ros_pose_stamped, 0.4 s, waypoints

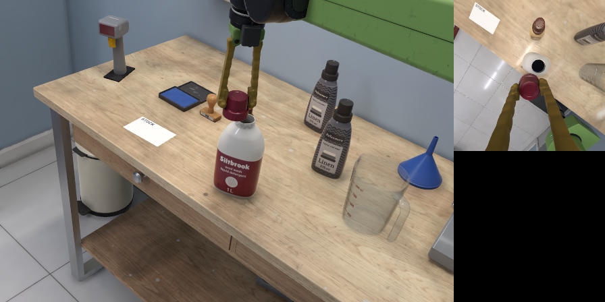R 697 -301 270, 0 0 -100, -65 -76 0, 42. Camera 209 386 762, 47 -65 -59, -76 -64 11
pose: {position: {x: 0.6966, y: -0.3014, z: 0.2704}, orientation: {x: 0.938, y: -0.345, z: -0.002, w: 0.000}}
gripper: {position: 0.0423}

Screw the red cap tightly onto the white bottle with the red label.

pose: {position: {x: 0.6987, y: -0.3291, z: 0.2580}, orientation: {x: 0.938, y: -0.346, z: -0.002, w: 0.000}}
gripper: {position: 0.0328}
